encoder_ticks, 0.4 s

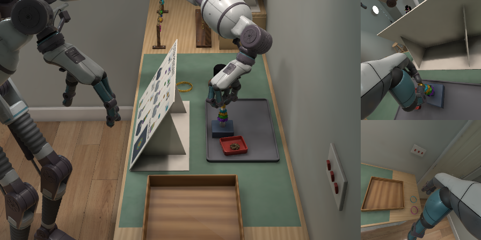R joints 103 58 -46 108 -113 97 -141, 729 -329 420, 0 0 -100, 100 0 0, 119, tips 21 -14 152, 30 130 154, 6 130 155. L joints 116 43 -103 68 132 -79 -97, 789 259 116, 2 -1 -100, 41 91 0, 1, tips 25 -42 134, 27 -72 135, 9 -55 80. Torso joints 450. Base. Camera 1518 -1172 1150, -44 70 -56, 85 52 -2
3224,2703,1527,3276,757,3148,443,119,21,-14,152,30,130,154,6,130,155,3370,2534,882,2827,3553,1149,949,1,25,-42,134,27,-72,135,9,-55,80,450,0,0,2048

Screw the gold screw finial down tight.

3223,2702,1527,3276,758,3148,443,119,21,-14,152,30,130,154,6,130,155,3378,2388,844,2705,3428,829,433,0,25,-48,131,28,-67,133,9,-55,79,450,0,0,2048
